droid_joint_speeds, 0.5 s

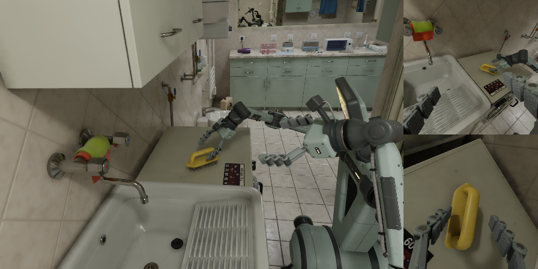R joints 86 43 -61 104 -121 92 11, 671 -182 939, 65 2 -76, 50 -76 41, 76. L joints 93 68 -22 115 -74 88 42, 438 238 1211, 72 -56 -40, -45 -82 34, 116. Torso joints 229. Camera 516 842 1532, 15 -88 -45, -99 -14 -5

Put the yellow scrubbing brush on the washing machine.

[0.26, 0.03, 0.17, 0.19, 0.29, 0.37, 0.11, 0.31, 0.00, 0.00, 0.00, 0.00, 0.00, 0.00, 0.00, 0.00, 0.000]
